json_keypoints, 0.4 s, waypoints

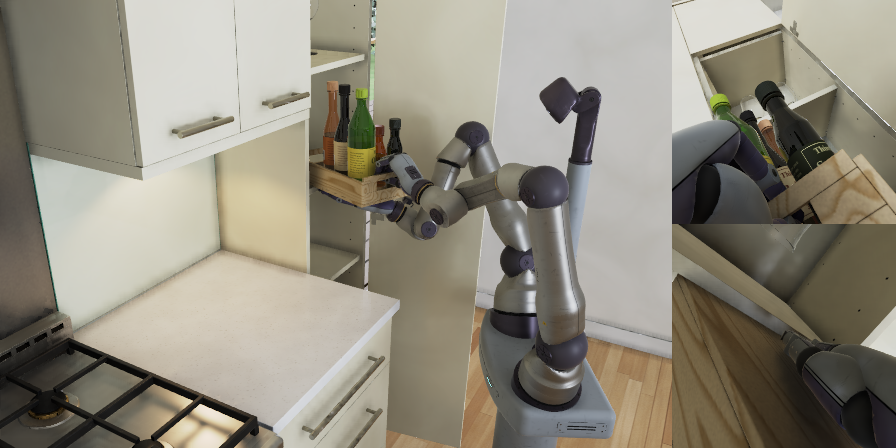R 493 -297 303, 37 -2 93, 93 -5 -37, 32, tips 61 114 82, 33 159 106, 6 167 115, -22 154 112. L 419 -194 329, 60 -70 -40, -27 29 -92, 0, tips 16 -41 136, 22 -49 136, 6 -47 133, -11 -47 131. Camera 475 1464 881, 4 -92 -39, -100 -5 1
{"right": {"points": [448.6, -294.0, 191.0, 468.4, -295.3, 312.2, 516.9, -297.9, 293.0], "thumb": [61.1, 114.0, 81.9], "index": [33.5, 158.8, 105.7], "middle": [5.5, 166.7, 115.2], "ring": [-21.6, 154.4, 112.3]}, "left": {"points": [347.0, -110.3, 376.4, 416.0, -190.8, 319.5, 421.4, -196.6, 337.8], "thumb": [15.9, -40.7, 135.5], "index": [22.2, -49.3, 136.1], "middle": [5.5, -47.1, 133.2], "ring": [-11.5, -47.3, 130.7]}}

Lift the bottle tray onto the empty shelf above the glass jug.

{"right": {"points": [446.8, -292.0, 178.9, 465.5, -293.3, 300.5, 515.7, -296.0, 280.8], "index": [33.5, 158.3, 105.0], "middle": [5.5, 169.9, 111.0], "ring": [-21.6, 158.7, 107.5]}, "left": {"points": [338.3, -122.0, 381.8, 410.3, -199.0, 323.5, 416.0, -204.9, 341.8], "thumb": [22.5, -76.1, 118.5], "index": [20.2, -29.1, 125.0], "middle": [5.5, -44.4, 131.2], "ring": [-11.4, -47.7, 131.0]}}
